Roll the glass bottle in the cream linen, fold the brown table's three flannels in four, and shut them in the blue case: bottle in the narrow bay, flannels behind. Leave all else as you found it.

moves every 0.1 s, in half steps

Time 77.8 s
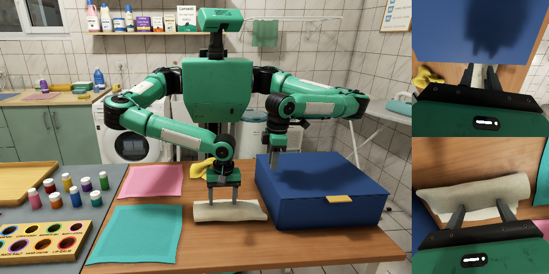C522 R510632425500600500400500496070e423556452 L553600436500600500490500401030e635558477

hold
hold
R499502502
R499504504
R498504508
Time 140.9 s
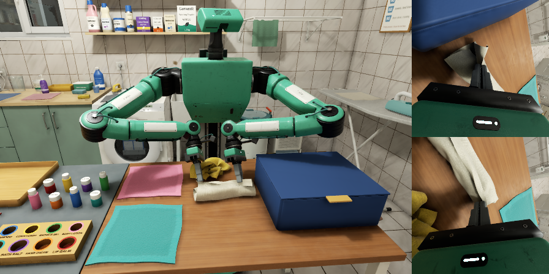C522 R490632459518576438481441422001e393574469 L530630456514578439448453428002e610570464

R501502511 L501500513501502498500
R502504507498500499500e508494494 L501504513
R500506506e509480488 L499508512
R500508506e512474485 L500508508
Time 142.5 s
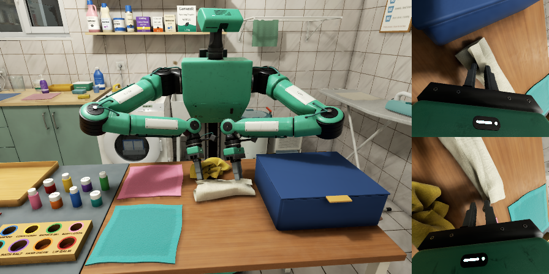C522 R490633465517585450482453413018e395566466 L530631464514586451448464423018e610572465

R499488510522496504500 L501486511519496505500
R498480508521494508500 L500480508519494505500
R496470507520494510500 L500472506521494506500
R496466507520494510500 L500466506521494508500
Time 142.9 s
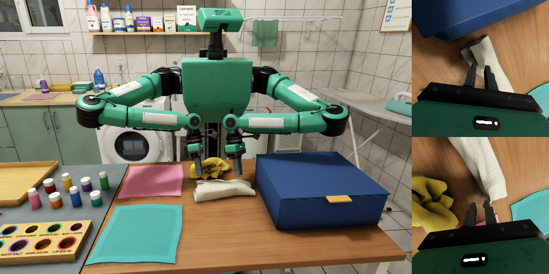C522 R490628466513593465488467406018e394559465 L530627465512593466452475416018e613570466

R496464507519494507500 L500464506519494507500
R496466507519492507500e498460499 L501466504517494507500
R493470502516494509500e499460498 L503470503517492507500
R492470498514494508500 L504472501515492506500
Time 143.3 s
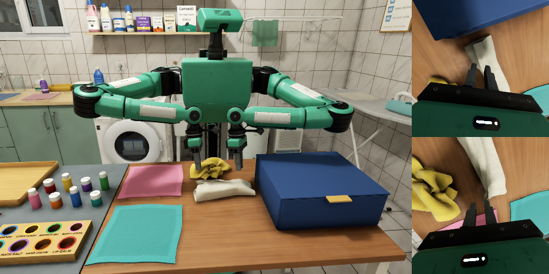C522 R488621467509597479494479402018e394550465 L530620466508597479458484411018e618567467

R493472496512494507500 L503472495513492506500
R491472494512494507500 L505472491513492506500
R490472491515494506500 L507472488512492507500
R489472487513494506500 L508472486512492507500
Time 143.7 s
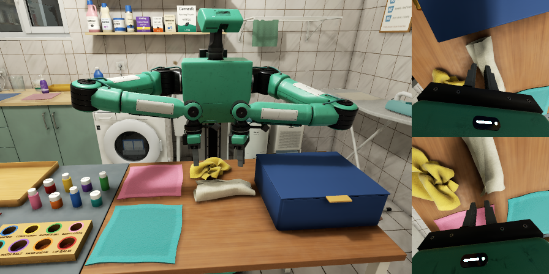C522 R486614464505599490500490401018e393544465 L531614463504599489464491407018e621565469

R488476484512494507500 L507474481513492506500e517484507
R486476484512496507500 L507476481513492506500
R488478484511496507500 L507480483511494505500
R490486489507496504500 L506486487507496504500
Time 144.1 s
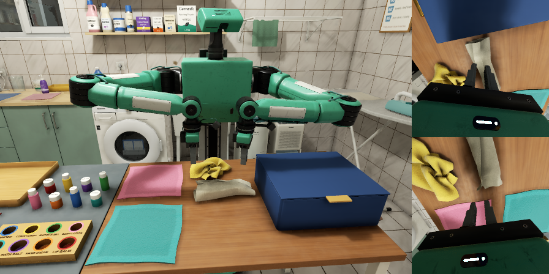C522 R484610461500600499504499400018e392541466 L533609459500600499469499405018e625562470

R495492495503498503500 L504490493503498503500
hold
R499498502500500500500
hold
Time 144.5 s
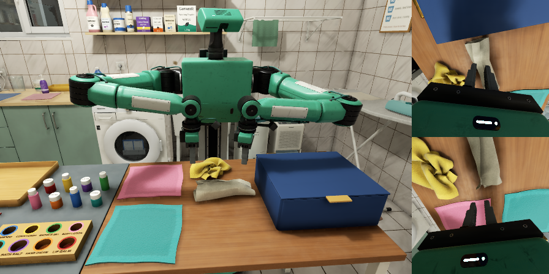C522 R483609460500600500505500400018e392540466 L533608458500600500469500405018e625562471

hold
hold
hold
R499500502
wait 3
B500497493
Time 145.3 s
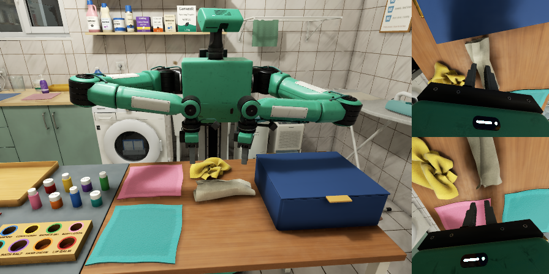C522 R483609460500600500505500400018e392540466 L533608458500600500469500405018e625562471

B501492478
B503485461
L493498502501500498500 B504480449
B503479446
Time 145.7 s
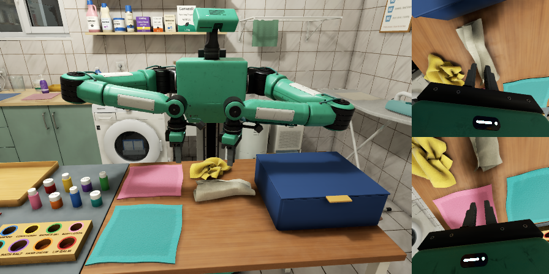C522 R466609462500600500494500400018e375540478 L516608455500600500459500409018e608562458

B502480449
B502485460
B501493479
hold
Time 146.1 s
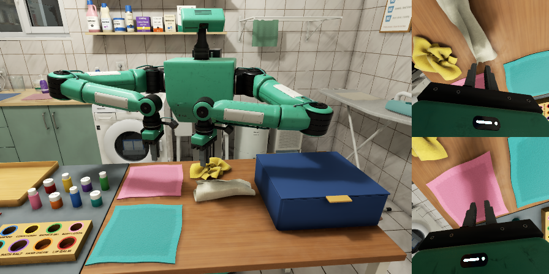C522 R445610468500600500482500402018e359540494 L494608455500600500449500414018e588562446

hold
hold
hold
hold
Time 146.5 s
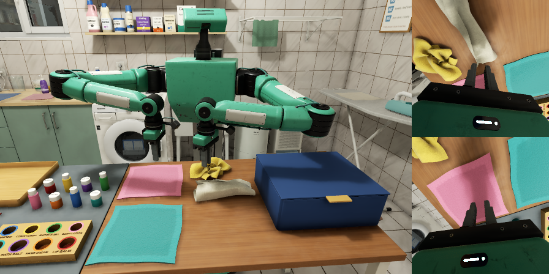C522 R447609467500600500482500402018e360540494 L496608455500600500449500414018e588562446

hold
hold
R501498498500500500526 L501498498500500500526
R489498480500498500500 L491498481500494500500
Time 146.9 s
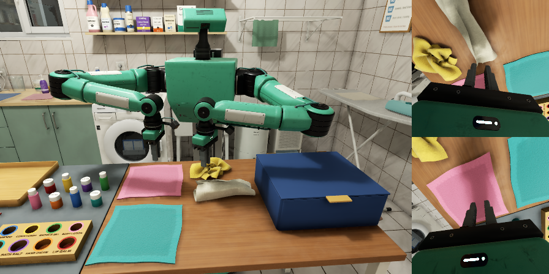C522 R447609467500600500482500402020e359541494 L496608454500600500449500414028e588562446

R475496460500496500500 L479498461500488500500
R466496443500494500500 L472500443500484500500
R459496429500494500500 L467500429498482499500
R459496421500494500500 L466500425498480499500
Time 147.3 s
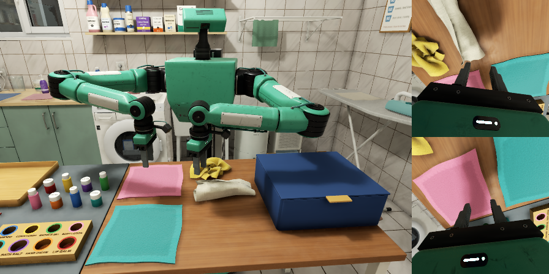C522 R439609455500600500486500401044e358541496 L489608442500600500459500409044e582562444

R461496421498492499500e503498497 L468498427498480499500
R465496422498492499500 L469498430498480501500
R469496421499494502500 L469498430499480502500
R471498422499494502500 L471500430500478500500
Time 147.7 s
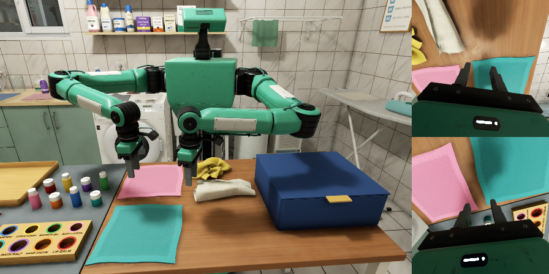C522 R431608437500600501491501400044e359541494 L482608426500600500474500404044e574561442

R473498422498492499500 L475500433498478499500
R476498421498492499500 L474500435498480499500
R480498422498492499500 L475500437498482499500
R484502421498494501500 L477504438498484501500
